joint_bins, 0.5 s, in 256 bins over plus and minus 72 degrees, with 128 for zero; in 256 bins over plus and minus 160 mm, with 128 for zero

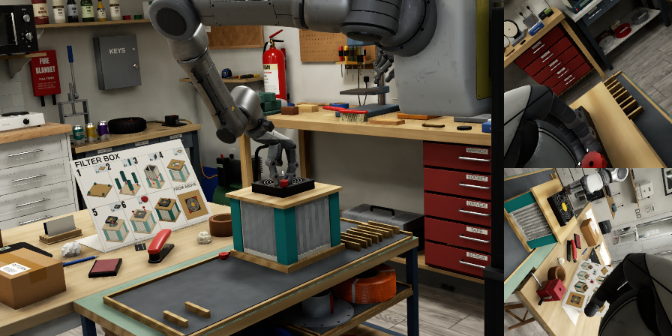R joints 19 68 6 94 104 -77 -87, 624 -521 432, 57 1 -82, 5 100 5, 25, tips 14 22 134, 16 80 135, 7 47 80, -11 43 71. L joints 91 45 -129 104 -1 8 74, 528 49 235, 1 0 -100, 1 100 0, 19, tips 15 -31 134, 25 -66 135, 7 -66 135, -11 -46 60. Torso joints 892. Base. Camera -637 1192 617, 73 -65 -21, -68 -73 -7

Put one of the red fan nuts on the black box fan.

128 128 128 128 128 128 128 62 128 128 128 128 128 128 128 128 128 128 128 128 130 104 130 84 97 208 83 8 128 128 128 128 128 128 128 128 128 128 128 128 127 128 128 128
